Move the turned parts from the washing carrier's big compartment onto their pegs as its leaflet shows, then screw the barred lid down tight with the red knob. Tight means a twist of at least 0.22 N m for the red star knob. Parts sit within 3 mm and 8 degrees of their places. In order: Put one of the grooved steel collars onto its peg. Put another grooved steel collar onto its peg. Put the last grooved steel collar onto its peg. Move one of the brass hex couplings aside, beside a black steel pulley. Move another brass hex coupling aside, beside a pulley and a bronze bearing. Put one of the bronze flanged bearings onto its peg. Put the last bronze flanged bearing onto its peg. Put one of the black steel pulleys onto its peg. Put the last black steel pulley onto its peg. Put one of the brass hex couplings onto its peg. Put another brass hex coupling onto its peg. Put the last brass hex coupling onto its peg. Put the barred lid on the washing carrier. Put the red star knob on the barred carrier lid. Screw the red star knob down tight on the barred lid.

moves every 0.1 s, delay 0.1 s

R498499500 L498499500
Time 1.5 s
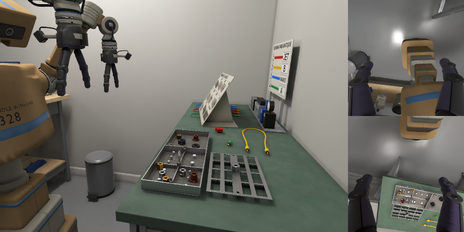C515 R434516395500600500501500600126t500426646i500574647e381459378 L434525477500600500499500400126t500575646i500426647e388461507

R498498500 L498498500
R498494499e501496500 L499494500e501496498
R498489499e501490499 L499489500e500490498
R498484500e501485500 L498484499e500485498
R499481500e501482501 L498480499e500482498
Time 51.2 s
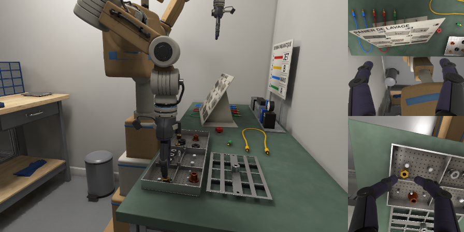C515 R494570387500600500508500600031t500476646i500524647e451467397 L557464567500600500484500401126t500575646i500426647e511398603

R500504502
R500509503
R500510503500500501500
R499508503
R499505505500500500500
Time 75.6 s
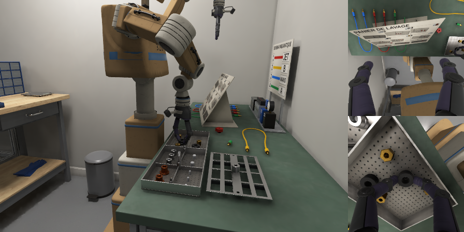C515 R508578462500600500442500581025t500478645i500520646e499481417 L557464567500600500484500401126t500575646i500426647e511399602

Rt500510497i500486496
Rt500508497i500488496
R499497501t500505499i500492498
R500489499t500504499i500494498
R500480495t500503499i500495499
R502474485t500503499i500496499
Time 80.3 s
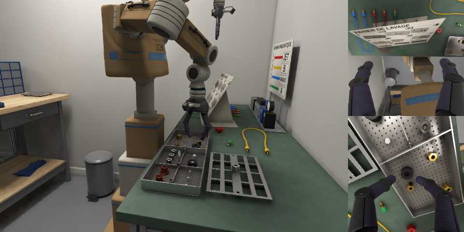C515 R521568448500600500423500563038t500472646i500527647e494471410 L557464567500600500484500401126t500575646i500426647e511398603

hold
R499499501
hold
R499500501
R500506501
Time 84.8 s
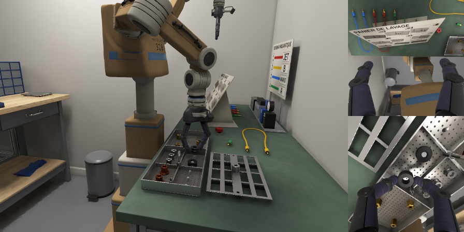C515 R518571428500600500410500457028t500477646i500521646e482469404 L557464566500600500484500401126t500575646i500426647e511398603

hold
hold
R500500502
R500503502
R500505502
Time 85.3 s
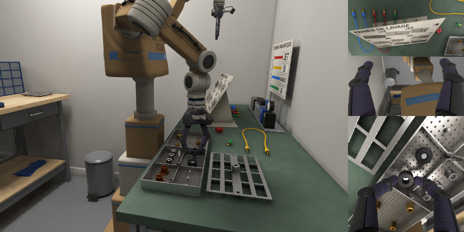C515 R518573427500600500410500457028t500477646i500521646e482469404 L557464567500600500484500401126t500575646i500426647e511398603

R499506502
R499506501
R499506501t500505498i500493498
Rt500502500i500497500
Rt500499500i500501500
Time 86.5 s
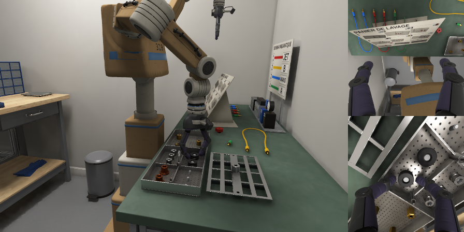C515 R518578427500600500410500457038t500473646i500527647e484471405 L557464567500600500484500401126t500575646i500426647e511398603

R500480502
R501472509500499500500
R503470519500497500500t500505500i500494500
R506478531500492500500
R508489540499487501500t500502500i500498500
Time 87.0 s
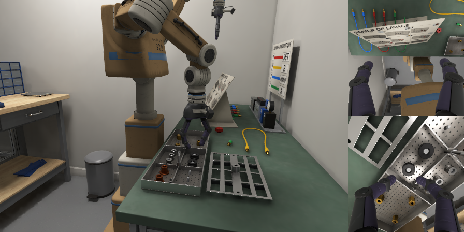C515 R519567431501600500410501456036t500473646i500526647e483466404 L557464566500600500484500401126t500575646i500426647e511398603

R510495546499486501500t500506498i500491497
R511498546500487500500t500501500i500499500
R509502543501488500500t500505499i500492498
R506506536501490500500t500499501i500502501e527505524
R503510521500494500500
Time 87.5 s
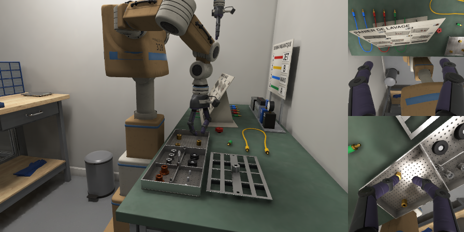C515 R524565453500600500423500436023t500479645i500519646e500467415 L558464567500600500484500401126t500575646i500426647e511398603

R501512508
R499509502
hold
hold
hold
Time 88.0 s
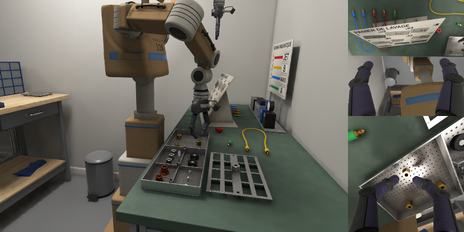C515 R525571458500600500427500432025t500479646i500521646e505470419 L557464566500600500484500401126t500575646i500426647e511399602

R499505501
R499511500
R499514500
R500512501
R499506501
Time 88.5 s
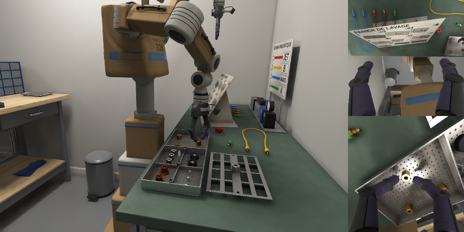C515 R525574458500600500427500432026t500479646i500521646e505473420 L557464567500600500484500401126t500575646i500426647e511399602

R499501501
hold
Rt500505500i500495500
hold
Rt500505500i500495500
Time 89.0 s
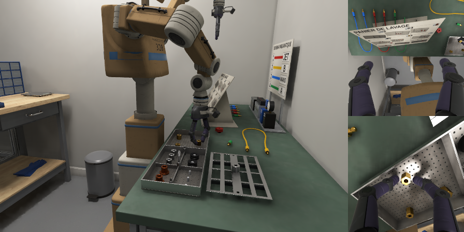C515 R525577458500600500427500432024t500480646i500520647e505474420 L557464567500600500484500401126t500575646i500426647e511399602

Rt500504499i500495499
Rt500510496i500486494
Rt500515493i500478490
Rt500513495i500481492
hold
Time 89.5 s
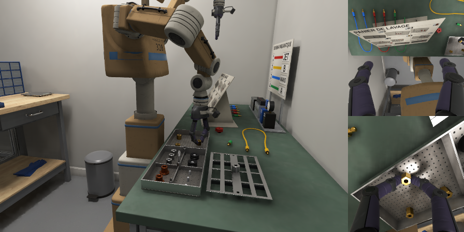C515 R525577458500600500427500432013t500485645i500515646e505474420 L557464567500600500484500401126t500575646i500426647e511399602

Ri500482493
Rt500511495i500483493
hold
R499497501t500510496i500485494
R499489499
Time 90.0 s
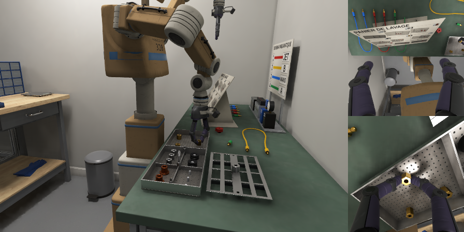C515 R525577458500600500427500432013t500485645i500515646e505474420 L557464567500600500484500401126t500575646i500426647e511399602

R498480494
R495476483500502500500
R492477470500505500500
R490484462500509500500
R490491457500513500500
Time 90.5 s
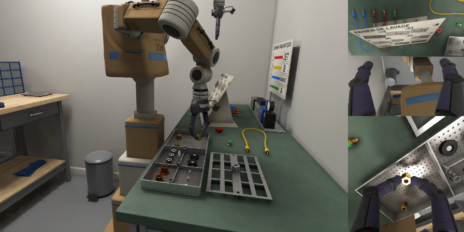C515 R524568451500600500424500434013t500485645i500515646e499468414 L557464567500600500484500401126t500575646i500426647e511399602

R489496456500514501500
R489498454500513501500
R488499453499512500500e471496486
R488498453499512500500e474496489
R489498453499512500500e476497491
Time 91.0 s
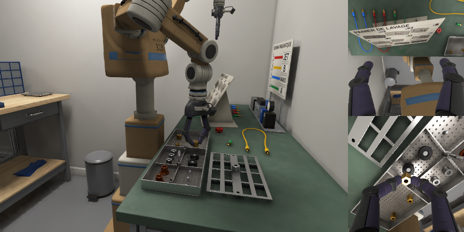C515 R518566426500600501411500454013t500485645i500515646e480465403 L557464566500600500484500401126t500575646i500426647e511399603

R489499453499512500500
R490502458499511500500
R491506466499509500500
R494510478499505500500
R497512490
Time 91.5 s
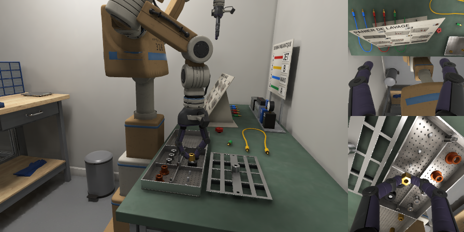C515 R513568404500600500404500472013t500485645i500515646e470465399 L557464566500600500484500401126t500575646i500426647e511398603

R498508497
hold
R499498501500500499500
hold
hold
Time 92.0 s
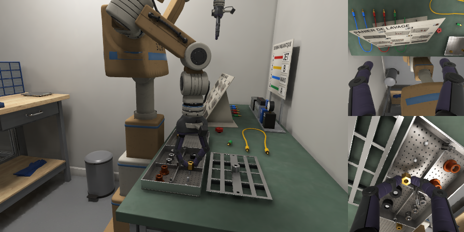C515 R512572399500600500403500474013t500485645i500515646e470467399 L557464567500600500484500401126t500575646i500426647e511398603

R499503501
R499508501
R499509501
R499508501t500507498i500489496
Rt500502499i500496499
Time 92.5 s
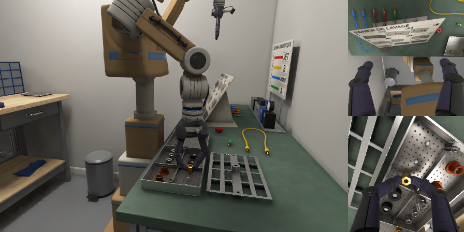C515 R512575399500600500403500474013t500485645i500515646e471468400 L557464567500600500484500401126t500575646i500426647e511398603

R499500501t500499500i500501500
Rt500497500i500503500
Rt500496500i500504500
hold
hold
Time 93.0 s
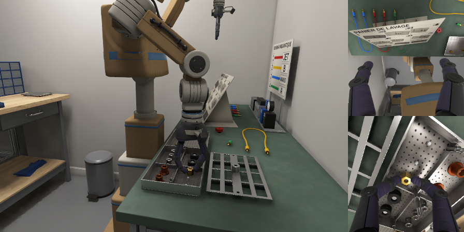C515 R512577399500600500403500474020t500482646i500518646e472469400 L557464567500600500484500401126t500575646i500426647e511398603

R499498502t500499500
R499496502t500499500i500501500
R499488501t500499500
R499478502
R498467506
R497461513500501500500
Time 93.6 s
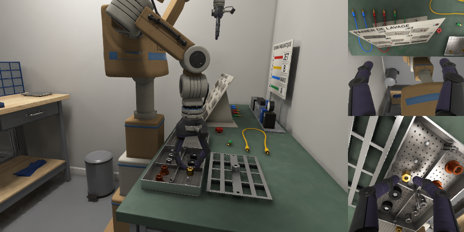C515 R512572399501600500403500474025t500479646i500521646e470467399 L557464566500600500484500401126t500575646i500426647e511398603

R495467527500506501500
R492480540500510501500
R490490548500512501500e507495500
R490495550501513501500
R490498551501513501500
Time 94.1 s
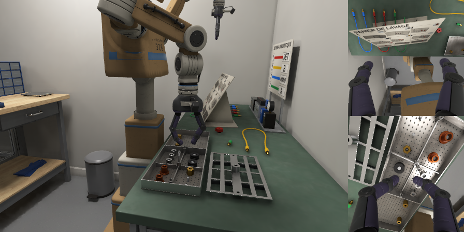C515 R509559415501600499401501486025t500479646i500521646e466463398 L557464567500600500484500401126t500575646i500426647e511399603

R489499551501512500500
R490500551500513500500
R490503549501514500500
R492512538501510500500
R494522527501505501500
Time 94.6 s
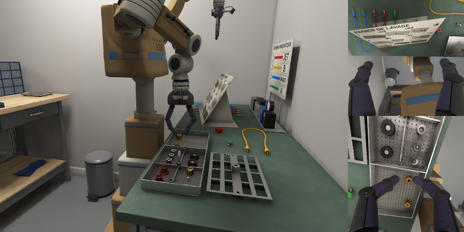C515 R504560441501600499401501510025t500479646i500521646e480465402 L557464567500600500484500401126t500575646i500426647e511399602

R496524515
R498519506
R499510501500500499500
hold
hold
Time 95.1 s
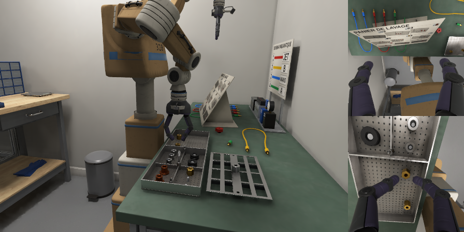C515 R503571448500600500401500515025t500479646i500521646e487472406 L557464566500600500484500401126t500575646i500426647e511399602

hold
R500504502500499500500
R499510503500498500500
R499513502500498500500
R499512501e503505503
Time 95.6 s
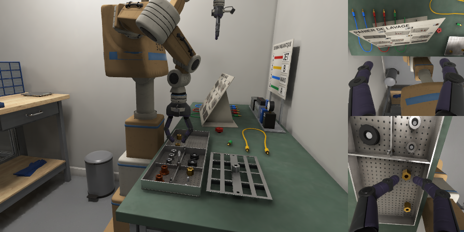C515 R503573448500600500401500513025t500479646i500521646e487473407 L557464567500600500484500401126t500575646i500426647e511399602

R499507501
hold
hold
Rt500505500i500496500
hold
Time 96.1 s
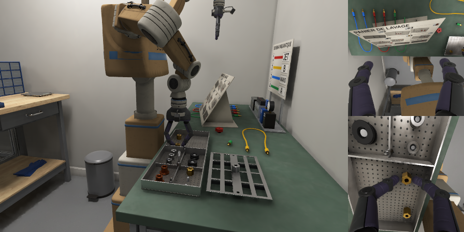C515 R503577448500600500401500513024t500479646i500520646e488475407 L557464567500600500484500401126t500575646i500426647e512398603

Rt500505500i500496500
Rt500503499i500495499
Rt500510496i500485494
Rt500516492i500475488
Ri500477489
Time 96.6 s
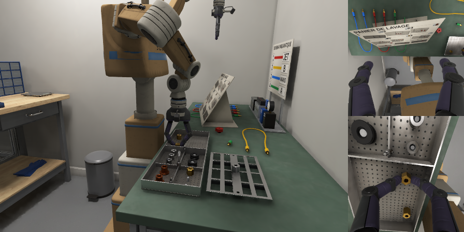C515 R503577448500600500401500513014t500485645i500515646e488475407 L557464567500600500484500401126t500575646i500426647e511398603

Rt500515494i500478490
hold
hold
R499488500t500514494
R500477497i500479491
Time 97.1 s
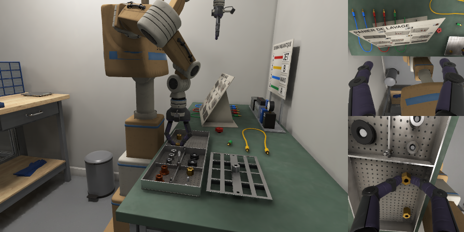C515 R503576448500600500401500513013t500485645i500515646e488475407 L557464567500600500484500401126t500575646i500426647e511398603

R501469487t500513495i500480492
R501465476500501500500i500481492
R501470465500505500500t500512495
R502478458500509500500i500482492
R503486453499512500500t500511496i500483493
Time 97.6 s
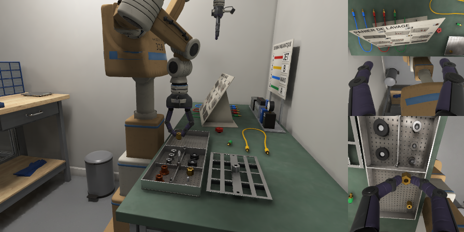C515 R504562439501600501401500516013t500485645i500515646e477466401 L557464567500600500484500401126t500575646i500426647e511398603

R503491451499513501500t500510496i500484494
R504495450499512501500i500485494
R504497449499511500500t500510496
R503498451499511499500t500509496i500486494
R502500450499511500500
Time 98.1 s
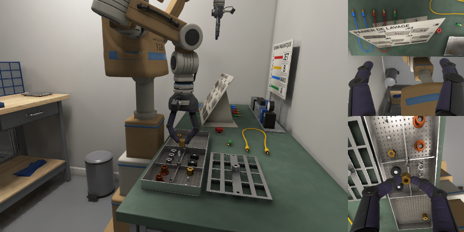C515 R506559412500600501407500536014t500485646i500515646e462463397 L557464566500600500484500401126t500575646i500426647e512398603

R502503451499513500500
R503507455499513500500
R503516460499509500500t500510496i500485494e518504502
R502524468t500511496i500484494e522507504
R501524480e518507505
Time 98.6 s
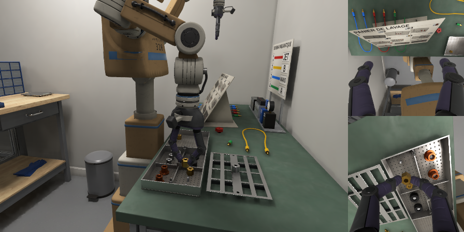C515 R508565385499600501417499556014t500485645i500515646e463464398 L557464566500600500484500401126t500575646i500426647e512398603

R500519492498500499500
R499510499t500510496
Rt500509496i500485494
Ri500486494
Rt500508497i500487495
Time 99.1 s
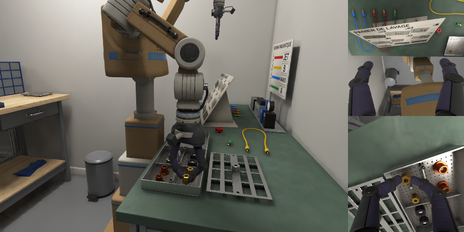C515 R508572381500600500417500556014t500485645i500515646e468467399 L557464567500600500484500401126t500575646i500426647e511398603

R500499502
R499503502t500509496i500486494
R499507502
R498508502
R499508502t500507498i500490496
R499504501t500502499i500496499
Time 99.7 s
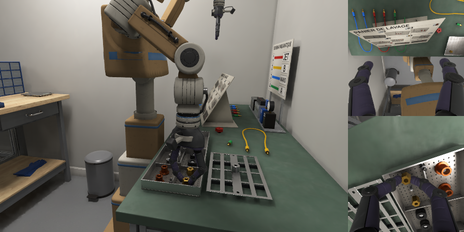C515 R508575381500600500417500556014t500485645i500515646e470469399 L557464567500600500484500401126t500575646i500426647e511399603

R499500501t500499500i500501500
Rt500497500i500503500
Rt500497500i500504500
hold
Rt500498500
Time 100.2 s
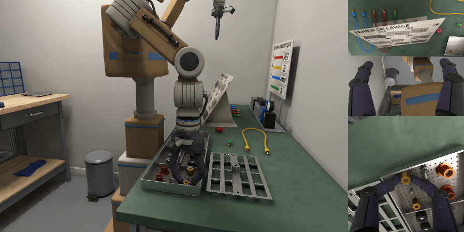C515 R508577381500600500417500556020t500481646i500518646e470469399 L557464567500600500484500401126t500575646i500426647e511398603

Ri500502500
R499496501
R499486502t500499500
R499475504
R499466514
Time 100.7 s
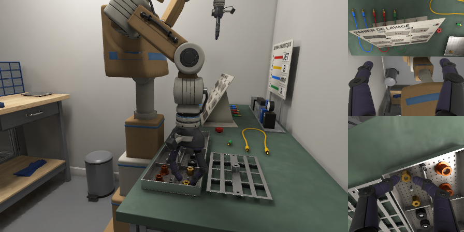C515 R508573381500600500417500556025t500479646i500521646e469468399 L557464566500600500484500401126t500575646i500426647e511399603

R498462527500501500500
R498470537500507500500
R498482542501513501500
R498491549501515501500
R498496555501516501500
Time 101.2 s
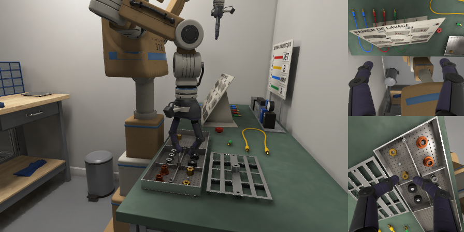C515 R508559398501600499425501566026t500479646i500521646e460463397 L557464567500600500485500401126t500575646i500426647e511399603

R497498557501515501500
R497498558501515500500
R496499558501514500500e527500505
R497499556501514500500e534499508
R497499557501514500500
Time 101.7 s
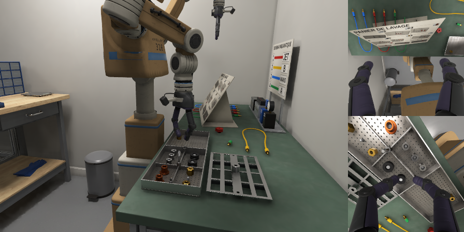C515 R507559427500600499445501583026t500479646i500521646e468464399 L557464567500600500484500401126t500575646i500426647e511399603

R497499557501514501500
R497498558501514501500
R497499557501514500500
R497500552501516500500
R497502548501516500500e546501539
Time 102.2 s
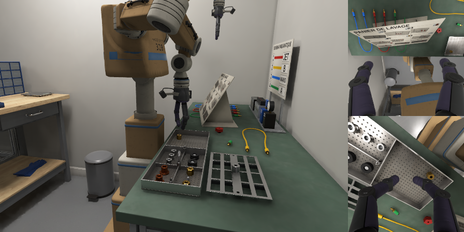C515 R506559457500600499468501595026t500479646i500521646e493467409 L558464567500600500484500401126t500575646i500426647e511399602

R497511544500512500500e544503543
R498520537500507500500e532513539
R498523523e514520522
R498520509
R498511501
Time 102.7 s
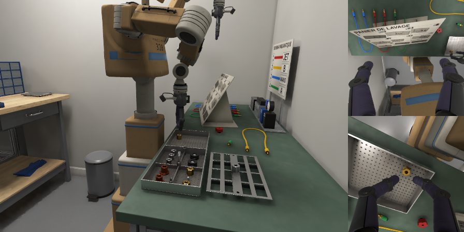C515 R505568475500600499483501598026t500479646i500521646e512472429 L558464567500600500484500401126t500575646i500426647e511398602

R499503500
hold
hold
R499501501500502500500
R499504501500504500500
